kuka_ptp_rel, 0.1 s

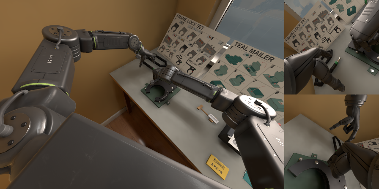R joints 69 7 -90 78 40 -48 46, 556 134 850, 9 8 -99, 76 64 12, 0, tips 18 37 68, 14 40 105, 5 37 63, -8 34 56, -19 33 50. L joints 91 44 -110 75 107 -35 -17, 633 221 891, 0 0 -100, -76 65 0, 81, tips 13 11 103, 20 -89 104, 6 -90 105, -9 -33 55, -18 -33 50. Torso joints 711. Base. Camera 118 30 1367, 49 22 -84, 40 -91 0

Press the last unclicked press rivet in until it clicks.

R: PTP_REL {A1 0.66, A2 0.00, A3 -0.42, A4 -2.80, A5 2.78, A6 2.05, A7 -2.82}
L: PTP_REL {A1 -0.05, A2 0.00, A3 0.00, A4 -0.01, A5 0.00, A6 0.05, A7 -0.03}
